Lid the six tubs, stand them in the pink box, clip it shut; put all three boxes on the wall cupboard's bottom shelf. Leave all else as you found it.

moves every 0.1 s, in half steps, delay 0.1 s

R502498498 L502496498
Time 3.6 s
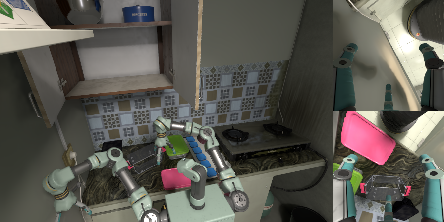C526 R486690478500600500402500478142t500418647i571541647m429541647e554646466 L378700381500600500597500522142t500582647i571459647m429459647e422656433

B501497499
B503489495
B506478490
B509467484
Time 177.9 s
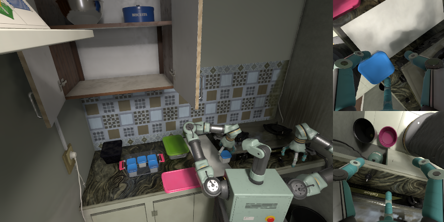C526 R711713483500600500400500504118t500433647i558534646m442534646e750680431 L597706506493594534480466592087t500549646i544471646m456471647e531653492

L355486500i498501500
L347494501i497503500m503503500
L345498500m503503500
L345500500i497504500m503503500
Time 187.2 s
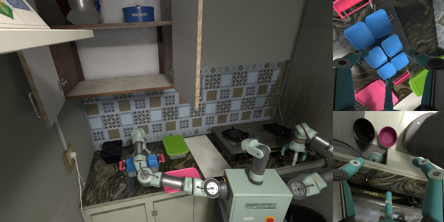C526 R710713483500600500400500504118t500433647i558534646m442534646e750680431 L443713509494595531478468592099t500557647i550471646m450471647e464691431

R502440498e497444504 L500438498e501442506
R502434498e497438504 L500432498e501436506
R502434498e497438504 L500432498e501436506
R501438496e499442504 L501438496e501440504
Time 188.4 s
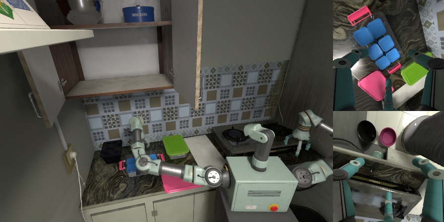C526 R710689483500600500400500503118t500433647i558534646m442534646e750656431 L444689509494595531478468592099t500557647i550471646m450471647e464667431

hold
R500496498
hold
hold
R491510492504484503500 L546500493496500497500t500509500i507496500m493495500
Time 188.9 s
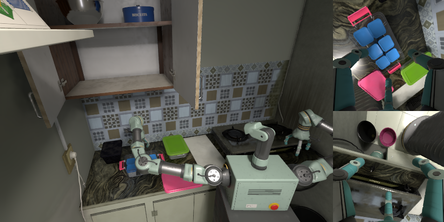C526 R710689483500600500400500504118t500433647i558534646m442534646e750656431 L443689509494595531478468592099t500557647i550471646m450471647e464667430

R480524488505470507500 L592508489494500497500t500510500i508496500m492495500
R471538484508456510500 L633514485493500495500
R467544483508450512500 L650518483491500494500
R467546483508448512500 L656518484491500494500i501499500
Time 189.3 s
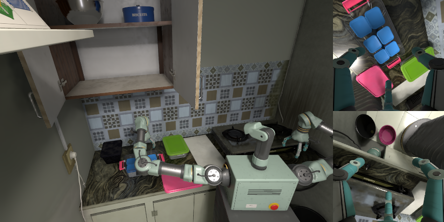C526 R706694481496600502401496485118t500433647i558534646m442534646e751659429 L459691508496596529477471593117t500567647i558467647m443467647e463669429

R465546483508448512500 L656520482491500492500
R465546483510448510500 L654520483491500492500
R465544483510448510500 L654520483491500492500
R465544483510448510500 L654520483491500492500
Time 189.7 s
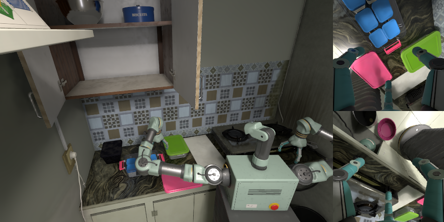C526 R701700479490599504408493462118t500433647i558534646m442534646e752662427 L479694506498597525476476594118t500567647i558466647m442466647e463668430

R465544483508448512500 L656520484491500492500
R465546483510448512500 L654522481489500492500e516462552
R467542483508450512500 L654522481489500492500
R474532487506464509500 L654520483489500492500
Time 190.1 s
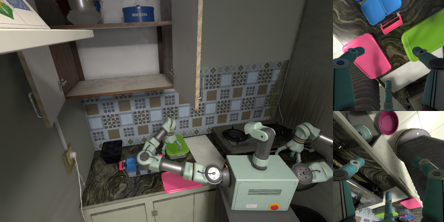C526 R696707477483598505422490438118t500433647i558534646m442534646e752666425 L503698504502598520475481595118t500567647i558466647m442466647e465665436

L654520483491500492500
R493506495 L654520483491500492500
L654520483491500492500
L654520483491500492500e560462608
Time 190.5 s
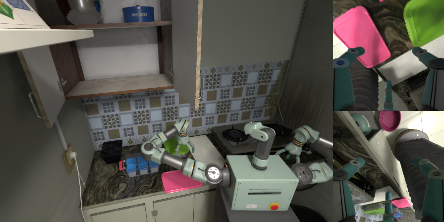C526 R693711476480598505431489429118t500433647i558534646m442534646e753668424 L526701502505599515475486596118t500567647i558466647m442466647e469658447

L654520483491500492500e568466611
L654522483491500492500e579470615
L654522483491500492500
L652522483491500492500
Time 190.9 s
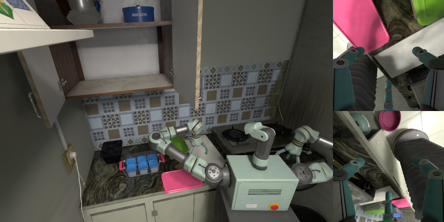C526 R693711476480598505431489429118t500433647i558534646m442534646e753668424 L550705500508599511474492596118t500567647i558466647m442466647e479652464

L652522483491500492500
L652520483491500492500
L654520483491500492500
L654520483491500492500e632508595
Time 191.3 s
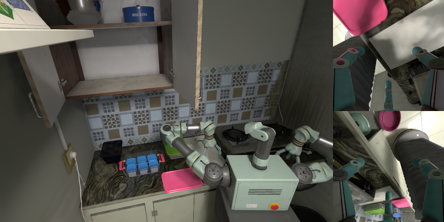C526 R693711476480598505431489429118t500433647i558534646m442534646e753668423 L573708498511599506474497597118t500567647i558466647m442466647e495650482

L652522483491500492500e636514586
L652522483491500492500e640514574
L652522483491500492500
L652520483491500492500
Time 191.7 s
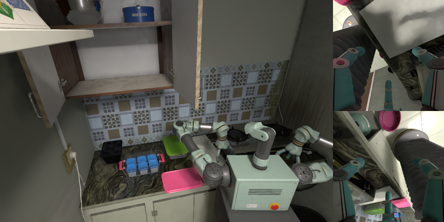C526 R693711476480598505431489429118t500433647i558534646m442534646e753668423 L597712496514599502474502597118t500567647i558466647m442466647e516651496

L650520483491500492500
L638518484491500492500
L623516485493500493500
L596512488495500493500
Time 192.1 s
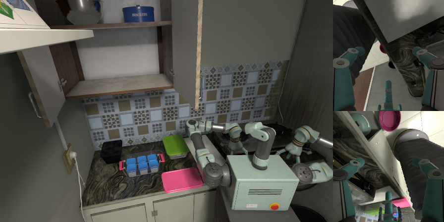C526 R693711476479598505431489429118t500433647i558534646m442534646e753668423 L620715494517598497474508596118t500567647i558466647m442466647e538655504

L569508489497500495500
L540504494
hold
hold
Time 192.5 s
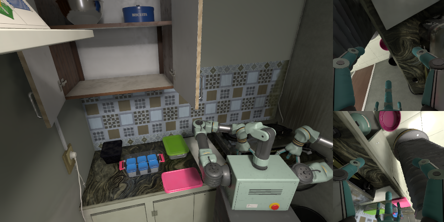C526 R693711476479598505431489429118t500433647i558534646m442534646e753668424 L631717493519598495474510596118t500567647i558466647m442466647e550657506

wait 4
L494498497
hold
hold
hold
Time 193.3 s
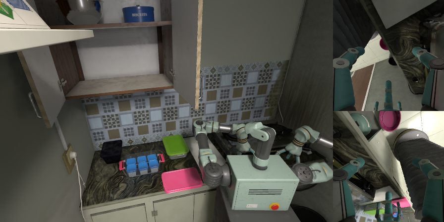C526 R693711476479598505431489429118t500433647i558534646m442534646e753668424 L631717493520598495474510596118t500567647i558466647m442466647e550658506

L496498497
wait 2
B499503502
B497513508
B494527517
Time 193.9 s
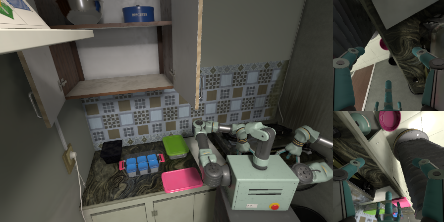C526 R693711476479598505431489429118t500433647i558534646m442534646e752668424 L631717493520598495474510596118t500567647i558466647m442466647e549658506

B490541526
B487552533
B485560538
B484563540
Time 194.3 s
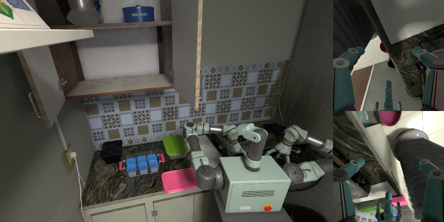C526 R674711478479598504436489424118t500433647i558534646m442534646e736667431 L610717491520598496468510594118t500567647i558466647m442466647e527658499

B484562540
B486558537
B488550532
B490539525
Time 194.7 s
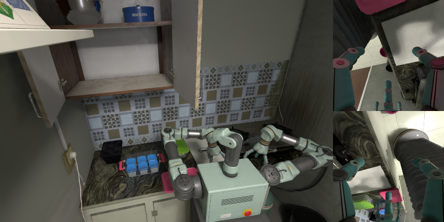C526 R639711479479598501444489418118t500433647i558534646m442534646e708668438 L575717484521598499458510590118t500567647i558466647m442466647e493658484

B494525517
B498512508
B501509506
B505519512
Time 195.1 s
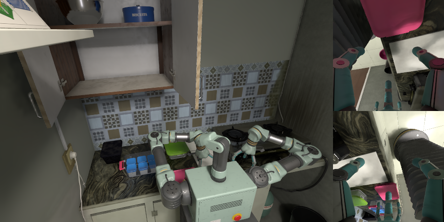C526 R622710478480598501449490415118t500433647i558534646m442534646e694668441 L558717480521598500453510588118t500567647i558466647m442466647e478658475

B508534522
B511547530
B512557536
B513563540
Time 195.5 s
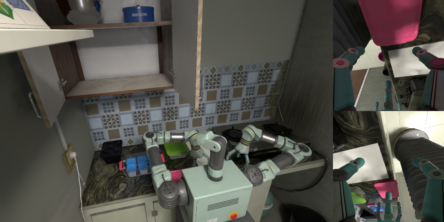C526 R609711482478598499453489412118t500433647i558534646m442534646e679667449 L544717481520598501449510585118t500567647i558466647m442466647e460658471

B513565540
B513561539
B512555535
B510545530
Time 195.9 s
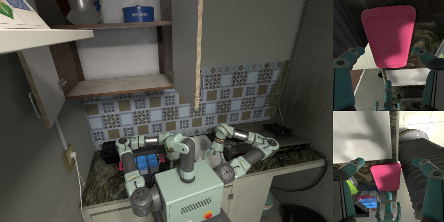C526 R570711487479598497463489408118t500433647i558534646m442534646e646668461 L506717478521598503439510579118t500567647i558466647m442466647e426658460

B507533521
B504518512
hold
hold
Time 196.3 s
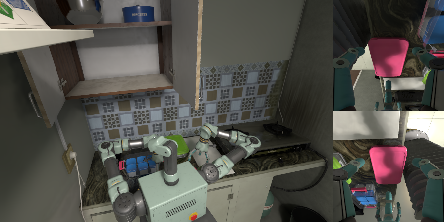C526 R548710487480598496469489405118t500433647i558534646m442534646e626668467 L484717475521598504434511575118t500567647i558466647m442466647e407658451

hold
hold
hold
hold
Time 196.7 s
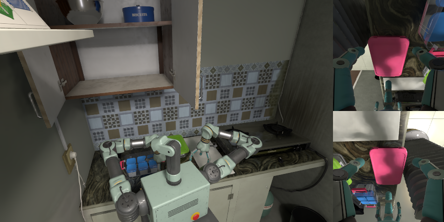C526 R551711488479598495470489405118t500433647i558534646m442534646e626668467 L487717475520598504434510575118t500567647i558466647m442466647e408658452

hold
hold
L505498497500500500500
hold
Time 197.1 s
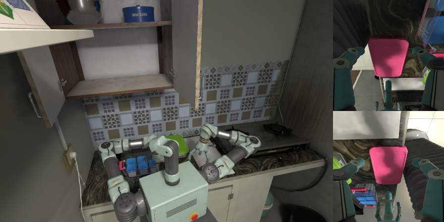C526 R549711488479598495470489405118t500433647i558534646m442534646e626668467 L486717475520598504434510575118t500567647i558466647m442466647e407658451

hold
L496498497
hold
hold
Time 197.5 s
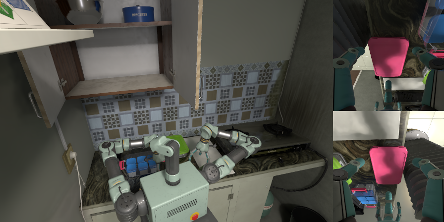C526 R549711488479598495469489405118t500433647i558534646m442534646e626668467 L486717475520598504434510575118t500567647i558466647m442466647e407658451

R498534498 L500538498
R496570497 L502578498
R495602495 L503614496
R493614495 L503626496
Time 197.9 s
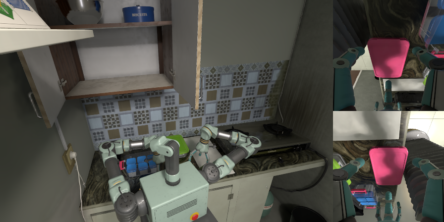C526 R549714488479598496469489405118t500433647i558534646m442534646e626669467 L486721475520598504434510575118t500567647i558466647m442466647e407661452

R493616495 L503626496
R493616495 L505616497
R495612495 L503584496
R495606495 L503548496
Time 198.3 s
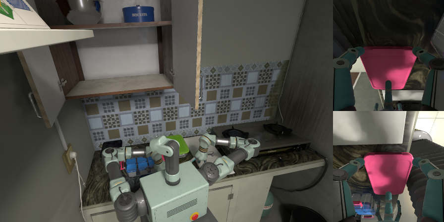C526 R548732488479598495469489405118t500433647i558534646m442534646e626673467 L487740475520598504434511575118t500567647i558466647m442466647e408674454

R495582495 L500526498
R495556495 L502518498
R491530494 L506514499
R487512495 L510508500
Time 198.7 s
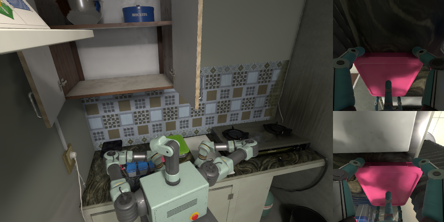C526 R548747487479598495469489405118t500433647i558534646m442534646e625675469 L487747475520598504434510575118t500567647i558466647m442466647e408679454

R485502495 L514502501
R485498495 L514498501
R489496496
R493494496 L506494499
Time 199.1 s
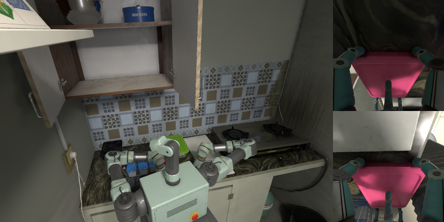C526 R546749487479598495469489405118t500433647i558534646m442534646e624675471 L489749476520598504434511575119t500567647i559466646m442466647e410680455

R494484497t500501500 L502484498t500499500
R496466497 L502466498i498499500
R496432497 L503434496i497499500
R496400497i498501500 L503400496
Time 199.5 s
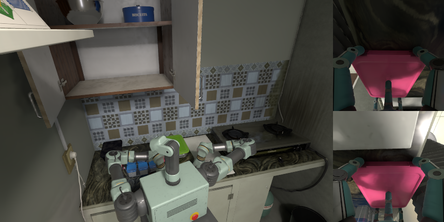C526 R545747487480598495469489406119t500432646i559533646m442534646e623675471 L489747476520598504434510574120t500568646i560467646m442466647e411679455

R496376497t500502501i497502501e502470492 L503376496t500498501i496499501
R497366495t500503501e501464496 L500364498i496498501
R490366498 L494366501t500497501
R479376502i496502500 L485376505500502498500
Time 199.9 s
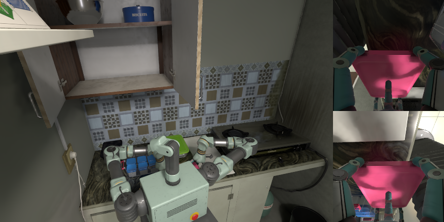C526 R545732487479598496469490406119t500432647i560533647m442534646e624672470 L489732476520598504434510574119t500568647i559467647m442466647e410668455

R453404513t500503500i496502500 L458404514t500497500
R426434526i496502500 L432434525t500497500i495498500
R399464539500498500500 L405464536500500498500
R381482548i495502500 L387482545
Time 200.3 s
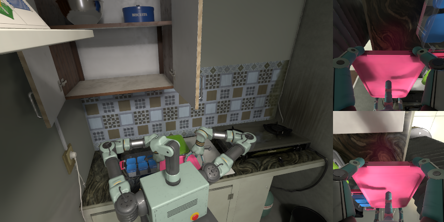C526 R541716489480598496469489406119t500433647i559533646m442534646e620664475 L485717478520598504434510575119t500568647i559467647m442466647e407658451

R372492550 L379492548t500497500
R368496552e376460590 L374496549500498500500t500496500i495498501
R368498552502498502500i495502501e374466581 L374496549
R368498552502496502500e369472574 L374498549
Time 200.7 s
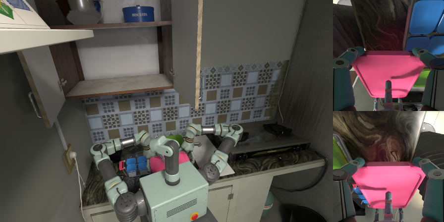C526 R523715497480598495470489405119t500433646i559533646m442534646e604657489 L467715485520598504434511574119t500567646i559466646m442466647e396657444

R368498552i494502501e369480566 L374498549502498500500
R366498551e366486559 L374498549
R366498551t500503501e364490551 L374498549
R366498551502498502500i494501501 L374498549i494500501
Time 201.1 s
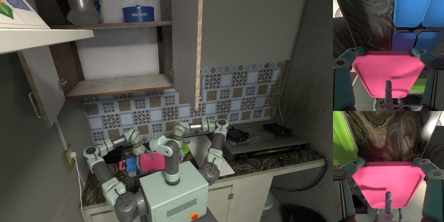C526 R501715506480598495471489405118t500433646i559534646m442534646e580652501 L446715493520598504433511573118t500567646i559466647m442466647e387658437

R366498551 L374498549t500498501
R368500550 L377500547500498498500
R383506544502498502500i494501501 L390504542i494500500
R401512538i493501501 L410510533
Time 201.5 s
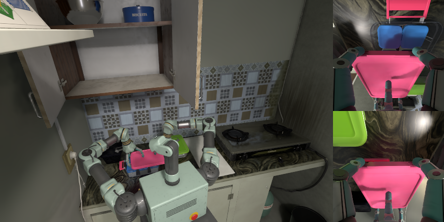C526 R484715513480598495472490405118t500433647i559534647m442534646e565652504 L429716500520598504433511573118t500567647i558466647m442466647e385658434

R426512526 L434512524
R448510518t500502500 L456510516502500500500
R468504508
R483500503 L491502502
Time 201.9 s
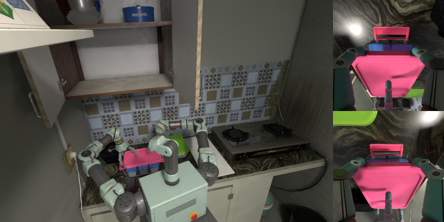C526 R472718518481598495472490404118t500433647i558534647m442534646e552653506 L416718505521598504432511573118t500567647i558467646m442466647e384659434

L500498500
Lt500497500
hold
hold
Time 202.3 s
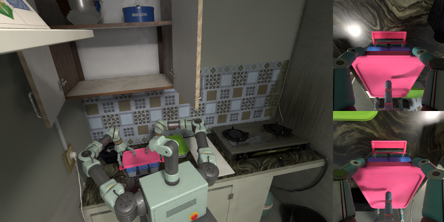C526 R470718519480598495473490404118t500433647i558534647m442534646e550654506 L414718505520598505432510573118t500567647i558467646m442466647e384660434

R492494486509500498500t500502499i493500500 L502508490509500496500t500497501i495499501
R488496477516500493500 L498518481516500493500
R488504477516500493500 L498528479516500491500
R489512482t500502500 L499530484t500496500i494499501
R494514491t500502501i494500501
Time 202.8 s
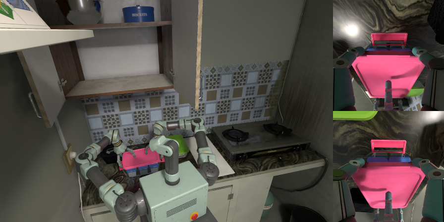C526 R469718517483598500473495404118t500433646i558534646m442534646e549652506 L413721504522597510432508573118t500567647i558466647m442466647e380662430

L507512497
R503502505 L511502504
R506498509 L514498511
R509496514 L518496514i494500501
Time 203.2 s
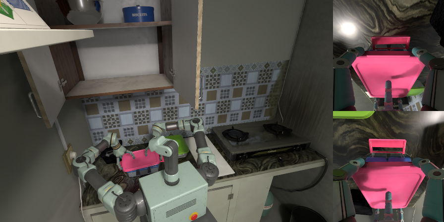C526 R468721517484599502472498404118t500433646i558533646m442534646e548653506 L413724503524596512432507573118t500566647i558466647m442466647e379665428

R509498514 L519496516
R508506514497500504500t500502501 L516500513498500502500t500498501
R506514509493500505500 L514504511491502502500
R503524507489500506500 L511508506489502504500
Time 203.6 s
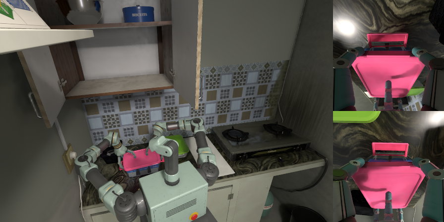C526 R470721519484599502472498404118t500433646i558533646m442534646e549653506 L414724506523596512432507573118t500567647i558466647m442466647e381665431

R501528504487500506500i493500501 L511512504487502504500t500497500
R501522504489500506500 L509510504489500504500
L508506502
R504504499 L502500498t500498500
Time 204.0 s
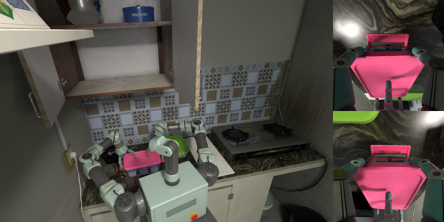C526 R470725520482598496472491404117t500433647i557533646m442534646e550658507 L415726507521598506432511573118t500567647i558466647m442466647e384665435

R507498497t500501500 L495500493
R513498498i495500501 L489498492
R515496499 L485498491i494500500
Rt500499500 L487496491t500501500i496500500
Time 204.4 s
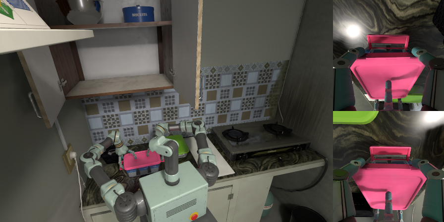C526 R471726520480598495473489404115t500434647i555533647m442534646e551658507 L414726506520598504432511573116t500565647i556466647m442466647e385664435

Ri501500500 Li499501500
Ri504500499 Lt500502500i504500500
Ri505500499 Li505500500
hold
